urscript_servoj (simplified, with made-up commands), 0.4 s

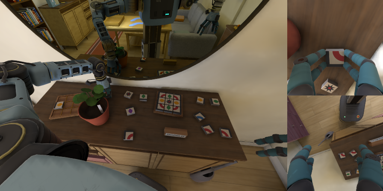R joints -12 113 19 127 -69 81 132, 365 -303 230, 0 0 -100, 0 100 0, 112, tips 19 -66 131, 19 66 131, -19 66 131, -19 -66 131. L joints 84 76 -105 88 -91 69 51, 448 463 33, 0 0 -100, 78 63 0, 42, tips 19 28 130, 19 -30 131, -19 -29 131, -19 29 131. Torso joints 802. Base. Head 26 50. Camera 122 35 588, 58 29 -77, 44 -90 0
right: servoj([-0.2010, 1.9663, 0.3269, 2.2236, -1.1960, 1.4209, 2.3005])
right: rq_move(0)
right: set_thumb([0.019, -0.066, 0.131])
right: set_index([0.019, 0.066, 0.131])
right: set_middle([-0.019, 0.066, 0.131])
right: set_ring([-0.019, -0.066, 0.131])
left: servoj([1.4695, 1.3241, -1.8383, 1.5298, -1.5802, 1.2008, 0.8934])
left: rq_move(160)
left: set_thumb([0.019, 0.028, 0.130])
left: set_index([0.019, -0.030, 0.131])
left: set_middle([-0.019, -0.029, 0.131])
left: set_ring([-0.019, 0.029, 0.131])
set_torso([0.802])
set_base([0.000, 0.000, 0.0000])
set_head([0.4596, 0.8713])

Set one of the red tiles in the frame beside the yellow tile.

right: servoj([-0.1978, 1.9643, 0.3257, 2.2258, -1.1967, 1.4224, 2.3018])
left: servoj([1.5188, 1.5431, -1.7755, 1.5468, -1.5701, 1.2787, 0.1838])
left: rq_move(194)
left: set_thumb([0.019, 0.018, 0.128])
left: set_index([0.019, -0.013, 0.127])
left: set_middle([-0.019, -0.013, 0.126])
left: set_ring([-0.019, 0.012, 0.127])
set_base([0.000, 0.000, -0.0001])
